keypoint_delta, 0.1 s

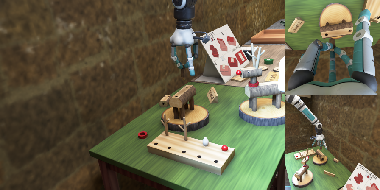R 124 302 1042, -8 99 8, -99 -9 11, 8, tips 0 -12 144, 95 -31 143, 7 10 145, -8 10 145, -90 -30 145. Base. Camera 544, -5 36 93, 99 13 0

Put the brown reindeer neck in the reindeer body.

R502518531507500486524504487t500507496i505499497m496494496r505494496l500500500 B500500500
